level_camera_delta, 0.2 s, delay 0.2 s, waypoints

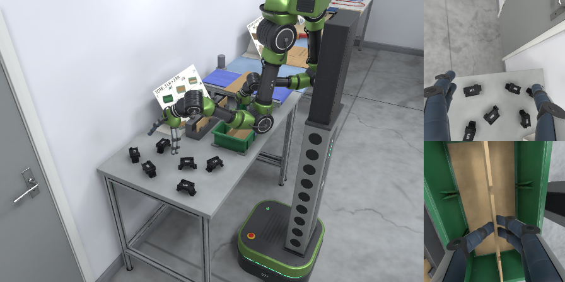R 169 1058 1719, 8 100 -5, 86 -9 -50, 0, tips 0 -7 144, 12 8 146, -12 8 146. L -216 863 1209, -38 91 -18, -75 -19 63, 126, tips 0 75 145, 12 -74 147, -12 -74 147. Base. Camera 2032, -1 58 81, 100 1 0

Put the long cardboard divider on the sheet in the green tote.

R499537501t500524486i500478489m500479489 L500500500500502499500 B500500500
